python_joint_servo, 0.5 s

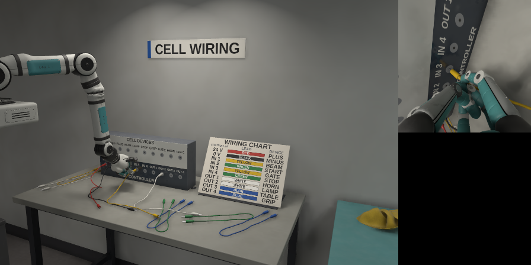R joints 22 77 97 -21 -42 -141, 648 -172 73, 73 -4 -68, -51 62 -59, 16, tips 0 28 98, 4 -5 142, -7 -11 122, -6 2 142, -26 -8 109. Torso joints 953. Base. Camera -720 -1227 643, 89 42 -20, 43 -90 1
arm.servo_j([0.382, 1.340, 1.697, -0.360, -0.725, -2.457])
arm.gripper.move(0.016)
arm.move_thumb(0.000, 0.028, 0.098)
arm.move_index(0.004, -0.005, 0.142)
arm.move_middle(-0.007, -0.011, 0.122)
arm.move_ring(-0.006, 0.002, 0.142)
arm.move_little(-0.026, -0.008, 0.109)
torso.move(0.953)
base.move(0.000, 0.000, 0.000)

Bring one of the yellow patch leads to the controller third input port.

arm.servo_j([0.364, 1.339, 1.661, -0.355, -0.689, -2.441])
arm.move_thumb(0.000, 0.028, 0.100)
arm.move_index(-0.002, -0.001, 0.138)
arm.move_middle(-0.009, -0.013, 0.118)
arm.move_ring(0.001, -0.004, 0.136)
arm.move_little(-0.026, -0.008, 0.108)
